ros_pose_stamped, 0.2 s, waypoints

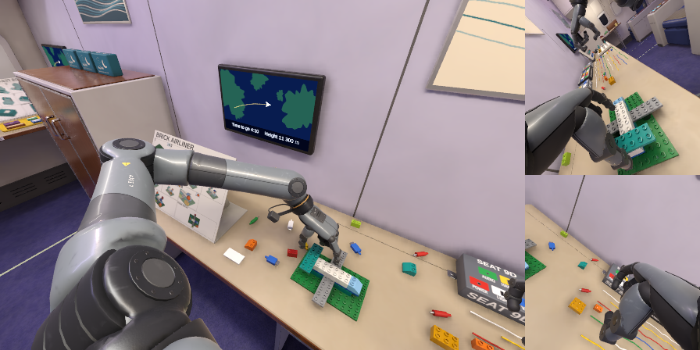R 518 -139 982, 0 0 -100, 98 18 0, 25, tips 17 18 107, 27 75 109, 6 44 75, -13 40 66. L 489 209 873, 3 -11 -99, -26 96 -11, 58, tips 17 6 123, 28 -94 125, 6 -44 75, -13 -40 67. Base. Head 45 35. Camera 113 62 1393, 58 58 -57, 71 -71 0
right_pose: {position: {x: 0.5184, y: -0.1392, z: 0.9820}, orientation: {x: 0.642, y: 0.767, z: -0.001, w: 0.002}}
right_gripper: {position: 0.0254}
right_thumb: {thumb_x: 0.0173, thumb_y: 0.0176, thumb_z: 0.1072}
right_index: {index_x: 0.0266, index_y: 0.0751, index_z: 0.1088}
right_middle: {middle_x: 0.0056, middle_y: 0.0438, middle_z: 0.0749}
right_ring: {ring_x: -0.0131, ring_y: 0.0404, ring_z: 0.0665}
left_pose: {position: {x: 0.4887, y: 0.2085, z: 0.8729}, orientation: {x: -0.134, y: 0.989, z: -0.057, w: 0.006}}
left_gripper: {position: 0.0580}
left_thumb: {thumb_x: 0.0170, thumb_y: 0.0058, thumb_z: 0.1233}
left_index: {index_x: 0.0278, index_y: -0.0935, index_z: 0.1248}
left_middle: {middle_x: 0.0056, middle_y: -0.0437, middle_z: 0.0748}
left_ring: {ring_x: -0.0131, ring_y: -0.0402, ring_z: 0.0667}
base: {forward: 0.0000, left: 0.0000, turn_left: 0.000}
head: {pan: 0.785, tilt: 0.611}

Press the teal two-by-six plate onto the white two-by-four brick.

right_pose: {position: {x: 0.5184, y: -0.1393, z: 0.9821}, orientation: {x: 0.642, y: 0.767, z: -0.001, w: 0.002}}
right_gripper: {position: 0.0259}
right_thumb: {thumb_x: 0.0170, thumb_y: 0.0179, thumb_z: 0.1069}
right_index: {index_x: 0.0270, index_y: 0.0751, index_z: 0.1088}
right_middle: {middle_x: 0.0056, middle_y: 0.0439, middle_z: 0.0751}
right_ring: {ring_x: -0.0132, ring_y: 0.0404, ring_z: 0.0666}
left_pose: {position: {x: 0.4869, y: 0.2180, z: 0.8712}, orientation: {x: -0.134, y: 0.991, z: -0.024, w: 0.002}}
left_gripper: {position: 0.0423}
left_thumb: {thumb_x: 0.0170, thumb_y: -0.0070, thumb_z: 0.1232}
left_index: {index_x: 0.0269, index_y: -0.0815, index_z: 0.1248}
left_middle: {middle_x: 0.0056, middle_y: -0.0438, middle_z: 0.0742}
left_ring: {ring_x: -0.0131, ring_y: -0.0402, ring_z: 0.0668}
